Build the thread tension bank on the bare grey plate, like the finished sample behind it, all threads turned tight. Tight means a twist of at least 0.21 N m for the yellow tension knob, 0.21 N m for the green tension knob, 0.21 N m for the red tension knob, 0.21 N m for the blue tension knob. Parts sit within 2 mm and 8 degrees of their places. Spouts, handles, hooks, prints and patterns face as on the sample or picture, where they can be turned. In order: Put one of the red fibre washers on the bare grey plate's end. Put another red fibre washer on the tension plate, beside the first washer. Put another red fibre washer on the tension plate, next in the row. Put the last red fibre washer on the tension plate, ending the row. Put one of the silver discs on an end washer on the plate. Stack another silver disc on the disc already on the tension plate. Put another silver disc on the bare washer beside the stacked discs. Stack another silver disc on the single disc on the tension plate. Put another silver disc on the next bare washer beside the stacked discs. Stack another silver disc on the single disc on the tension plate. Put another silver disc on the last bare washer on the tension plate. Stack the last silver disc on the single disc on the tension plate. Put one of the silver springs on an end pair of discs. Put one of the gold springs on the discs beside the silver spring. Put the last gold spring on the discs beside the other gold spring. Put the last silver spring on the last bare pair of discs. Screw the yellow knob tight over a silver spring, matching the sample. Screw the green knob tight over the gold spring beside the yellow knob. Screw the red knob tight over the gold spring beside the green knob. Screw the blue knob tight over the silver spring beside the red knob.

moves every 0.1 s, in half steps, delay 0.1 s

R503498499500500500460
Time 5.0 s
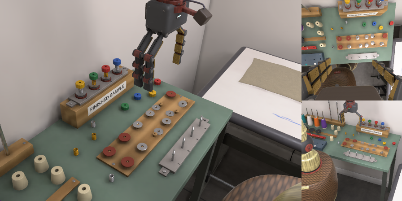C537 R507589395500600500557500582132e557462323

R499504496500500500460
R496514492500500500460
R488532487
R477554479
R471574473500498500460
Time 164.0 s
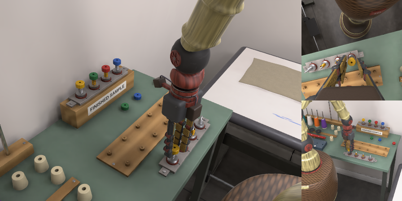C537 R520639385500600500432500427035e546477343

R503498499500392500500
R501498498500390500500
R501498498500390500500
R502496501500390500500
R502496501498390499500
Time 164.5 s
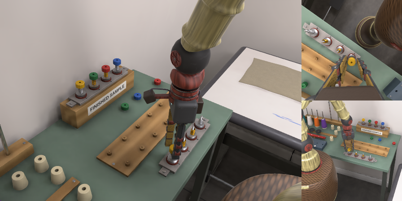C537 R520639385500600501517500401035e546477343

R503498499498390499500
R501498498500390500500
R501496498499392502500
R502496501500392500500
R502498501500390500500
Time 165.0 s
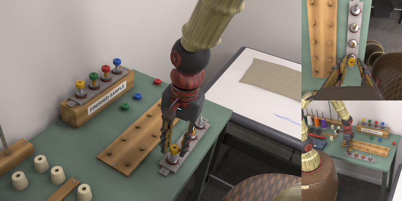C537 R520638385500600500594500465035e546477343

R501498498500390500500
R501498498500392500500
R503496499500392500500
R502496501500390500500
R500498500500390500500
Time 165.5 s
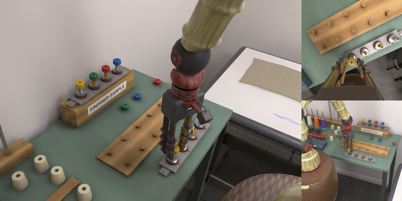C537 R520639386500600500578500562035e546477344

R501498498500390500500
R501498498500390500500
R501496498500392500500
R501498498500392500500
R501498498500390500500
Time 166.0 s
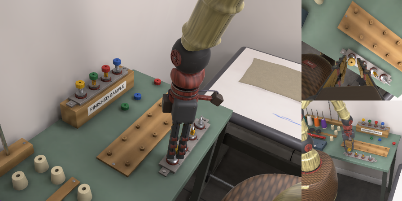C537 R520639386500600500486500599035e546477344

R501498498500390500500
R501496498500390500500
R503496499500390500500
R503496499500392500486
R501498498500392500500
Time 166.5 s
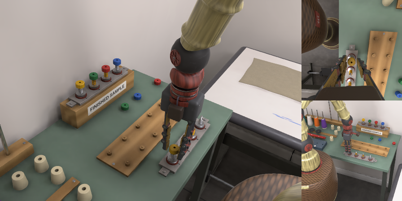C537 R520638386500600500407500538035e546477344

R501498498500398500500
R503498499500434500500
hold
R501496498500508500500
R501496498500528500500
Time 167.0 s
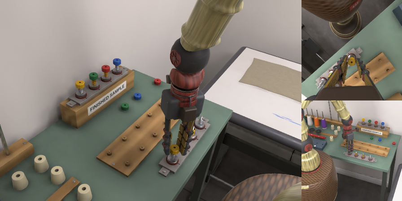C537 R520639386500600500405500469027e546477344

R503496499500550500500
R503496499502572501493
R503496499502590501504
R503496499500602500500
R503496499499608502500
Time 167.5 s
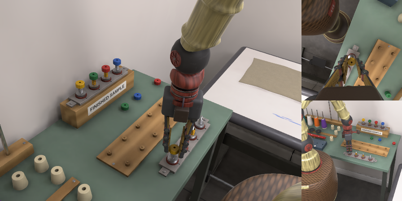C537 R520639386500600501403500522026e546477344

R501496498500610500500
R501496498500610500500
R501496498500610500500
R501496498500610500500
R503496499502610501500
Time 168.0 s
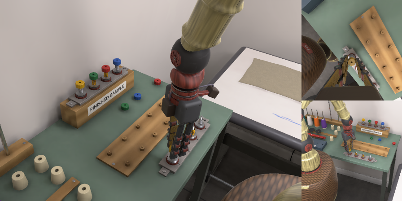C537 R520639386500600500470500595026e546477344

R503496499502610501500
R503496499500608500500
R502496501500608500500
R502496501502610501500
R503496499502610501500
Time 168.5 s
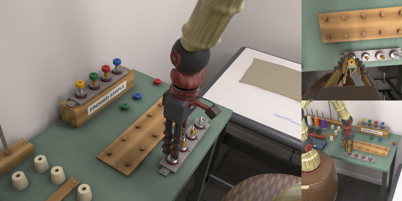C537 R520639385500600500566500575026e546477344

R502496501500610500500
R502496501500610500500
R503496499502610501500
R503496499502608501500
R503496499500608500500
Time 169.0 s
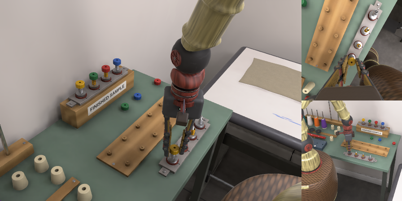C537 R520639385500600500598500480026e546477344

R503496499500610500500
R503496499500610500500
R503496499500610500500
R503496499500610500500
R503496499501608498500
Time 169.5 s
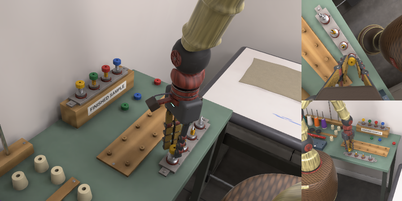C537 R520639385500600500533500406026e546477344

R503496499501608498500
R503496499500610500500
R503496499502602501510
R503496499500566500509
R503496499500526500500
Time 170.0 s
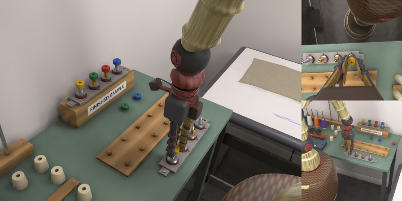C537 R520639385500600500438500422026e546477344

hold
hold
hold
hold
hold
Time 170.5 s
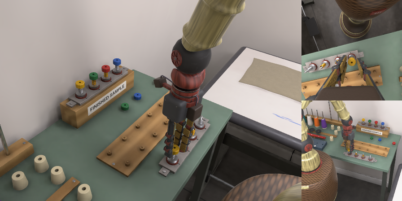C537 R520639385500600500429500430035e546477344

hold
R501498498500454500500
R503498499500408500500
R503498499500392500500
R503496499500392500500
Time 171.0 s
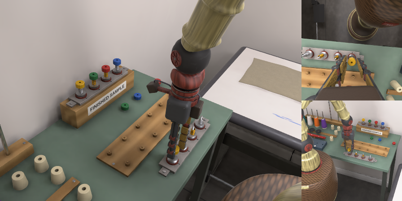C537 R520639385500600500466500406035e546477344

R501496498500392500500
R501498498500390500500
R503498499500390500500
R503498499500392500500
R503496499500392500500
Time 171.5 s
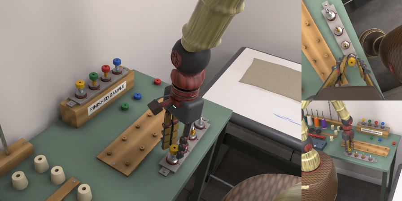C537 R520639385500600500571500430035e546477344

R503496499500390500500
R500496500500390500500
R500498500500392500500
R500498500500392500500
R503498499500390500500
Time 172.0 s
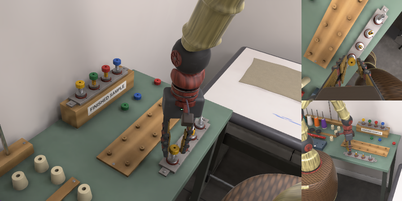C537 R520639386500600500599500515035e546477344

R503498499500390500500
R501498498500392500500
R501496498500392500500
R501496498500390500500
R501498498500390500500
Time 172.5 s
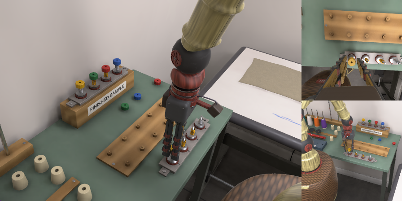C537 R520639386500600500537500593035e546477344

R500498500500392500500
R502496501500392500500
R503496499500392500500
R501498496500390500500
R501498498500390500500
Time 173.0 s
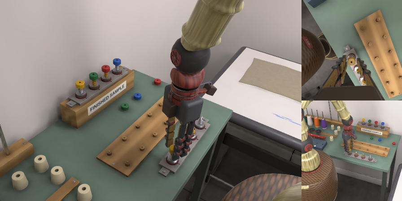C537 R520639386500600500431500573035e546477344

R501498498500392500500
R501496498500392500486
R501496498500390500500
R503498499500398500500
R503498499499436502500
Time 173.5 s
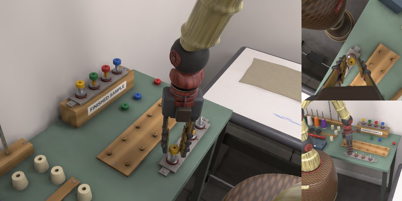C537 R520639386501600500401501489035e545477344

R501498498499476502500
R501496498500508500500
R503496499500528500500
R503496499500552500500
R503496499502572501500
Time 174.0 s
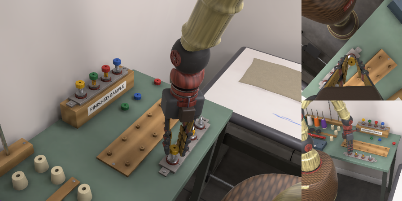C537 R520639386500600500401500484026e546477344

R503496499502590501493
R501496498500602500504
R501496498500608500500
R503496499500610500500
R503496499500610500500
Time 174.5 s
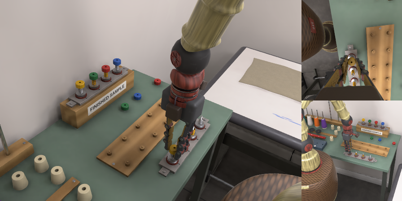C537 R520639386500600500435500576026e546477344

R501496498500610500500
R501496498500610500500
R501496498500608500500
R503496499500608500500
R503498499500610500500
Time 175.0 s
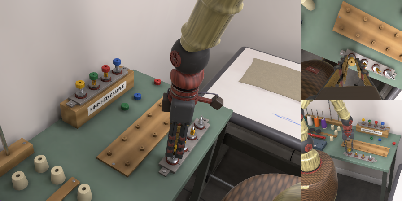C537 R520639386500600500522500598026e546477344

R503496499502610501500
R503496499502610501500
R503496499502610501500
R502496501500610500500
R502498501500608500500
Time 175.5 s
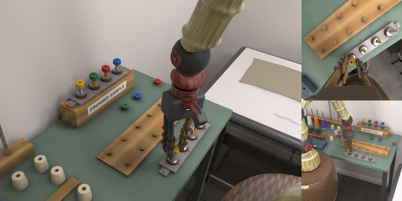C537 R520639385500600500598500520026e546477344

R503498499502608501500
R503498499502610501500
R503496499500610500500
R502496501500610500500
R503496499500610500500
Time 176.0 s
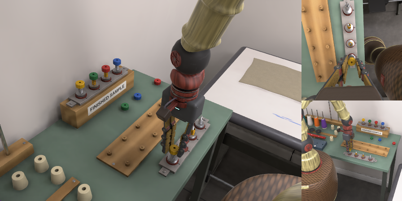C537 R520639385500600500575500434026e546477344

R503498499500610500500
R503498499500608500500
R503498499500608500500
R503498499500610500500
R503498499500610500500
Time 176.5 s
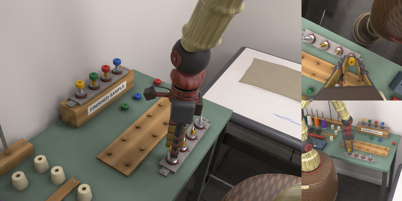C537 R520639385500600500481500402026e546477344

R503496499501602498510
R503496499501566498509
R503496499500526500500
hold
hold
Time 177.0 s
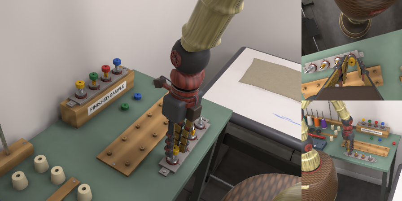C537 R520639385500600500428500431031e546477344

hold
hold
R501498498
hold
hold
R503498499500454500500
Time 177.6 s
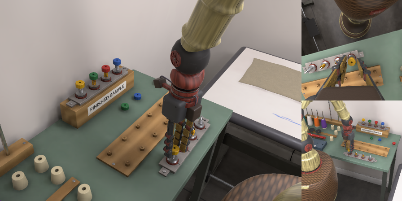C537 R520639385500600500428500431035e546477344

R503498499500408500500
R500496500500392500500
R501496498500392500500
R503498499500390500500
R503498499500390500500
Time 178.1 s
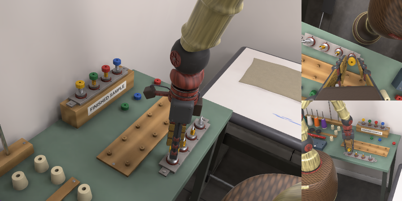C537 R520639385500600500495500400035e546477344

R503496499500390500500
R503496499500390500500
R503498499500392500500
R501498498498392499500
R500498500498390499500
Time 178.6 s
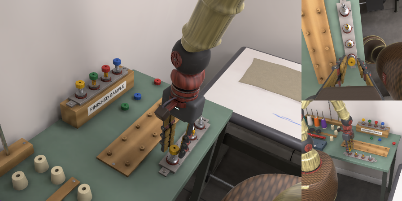C537 R520639385500600500589500454035e546477344

R500498500500390500500
R503498499500390500500
R503496499500390500500
R503496499500392500500
R501498498500392500500
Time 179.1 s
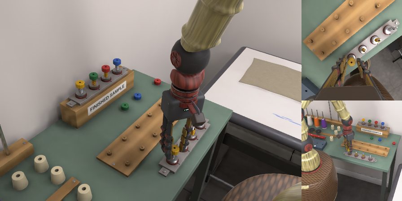C537 R520639386500600500590500544035e545477344

R500498500500390500500
R500498500500390500500
R501496498500392500500
R501496498500392500500
R501498498500390500500
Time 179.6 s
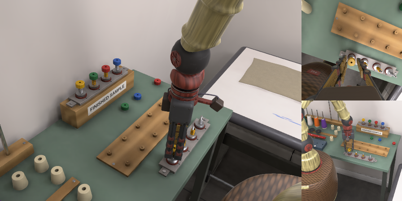C537 R520639386500600500508500600035e545477345

R501498498500390500500
R501498498500390500500
R503496499500390500500
R503496499500392500500
R501496498500392500486
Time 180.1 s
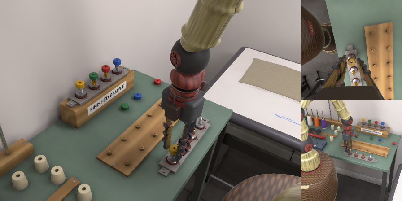C537 R520639386500600500418500557035e545477345

R501498498500390500500
R501498498500398500500
R503498499500434500500
hold
R501496498500508500500
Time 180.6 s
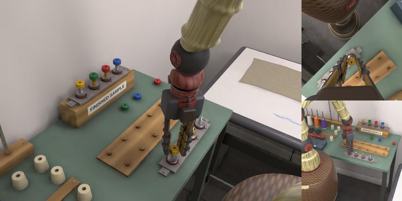C537 R520639386500600500404500471027e545477345

R503496499500528500500
R503496499500552500493
R503496499500572500504
R503496499500590500500
R503496499500604500500
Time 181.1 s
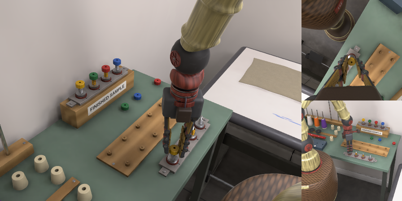C537 R520639386500600500400500506026e545477345

R501496498500608500500
R501496498500608500500
R501496498500610500500
R501496498500610500500
R501496498502610501500
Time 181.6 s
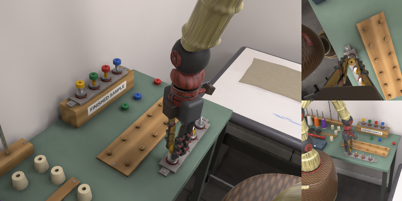C537 R520639386500600500461500592026e545477345

R501496498500610500500
R501498498500608500500
R501498498500608500500
R500498500500610500500
R500498500500610500500
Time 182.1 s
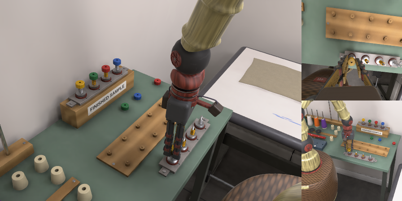C537 R520639385500600500559500581026e545477345

R500498500502610501500
R502498501502610501500
R502498501502610501500
R502498501500610500500
R502498501500610500500
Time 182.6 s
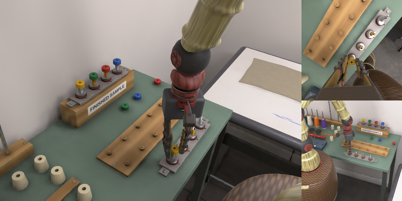C537 R520639385500600500600500500026e545477345

R502498501502608501500
R502498501503608499500
R502498501500610500500
R503498499500610500500
R503498499500610500500
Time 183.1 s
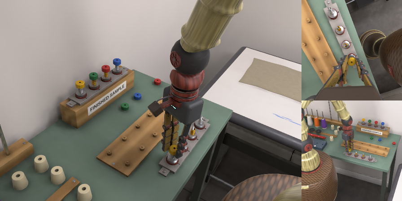C537 R520639385500600500551500414026e545477345

R503498499500610500500
R503498499500608500500
R503498499501608498500
R503498499501602498510
R503496499500566500509
